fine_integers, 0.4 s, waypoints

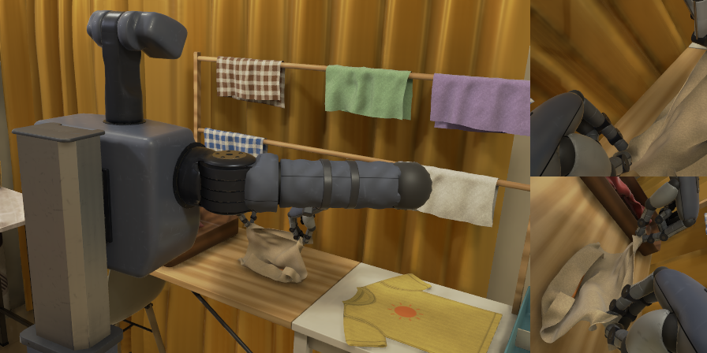R 512 -205 127, 28 -6 -96, 19 98 0, 0, tips 17 43 122, 24 58 126, 6 55 124, -10 43 56, -22 42 50. L 539 -18 128, 21 -10 -97, -89 40 -23, 0, tips 15 -40 123, 17 -53 124, 7 -45 63, -10 -43 56, -22 -42 51. Base. Camera -715 -689 680, 86 43 -28, 46 -89 4
51222,-20496,12746,2685,28416,-433,0,1715,4301,12242,2440,5758,12564,562,5533,12430,-1001,4342,5568,-2179,4176,5040,53890,-1824,12763,-16276,25213,-2973,0,1476,-3957,12279,1651,-5344,12429,663,-4512,6269,-974,-4255,5622,-2194,-4199,5124,0,0,0

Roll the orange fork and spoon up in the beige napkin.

46376,-19941,11929,2489,27506,-521,0,1737,5659,11677,2204,4687,12166,536,4764,12040,-1014,4369,5552,-2129,4149,5057,49051,-1342,12017,-16118,24973,-3526,0,1678,-4965,11916,1821,-4300,12002,658,-4514,6318,-982,-4272,5598,-2163,-4201,5123,3,1,3
